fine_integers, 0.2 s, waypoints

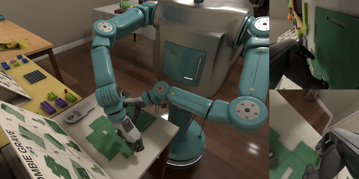R 556 24 783, 5 -15 -99, 1 99 -15, 28, tips 16 17 107, 16 77 107, 6 44 74. L 486 -71 783, 73 -1 -68, 1 100 0, 44, tips 15 -7 125, 15 -87 125, 6 -44 74. Base. Camera 805 279 1337, -59 -52 -62, -66 76 -1
55561,2383,78332,172,30849,-2381,2838,1614,1718,10651,1616,7736,10745,615,4378,7420,48640,-7070,78310,81,23221,-58,4372,1528,-684,12468,1515,-8742,12549,607,-4371,7437,0,0,0

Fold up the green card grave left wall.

55422,2831,77148,13,31281,-2476,2843,1602,1731,10655,1620,7739,10740,617,4386,7420,48564,-6970,77206,85,23223,-60,4403,1531,-673,12467,1510,-8761,12548,607,-4369,7514,-5,2,0
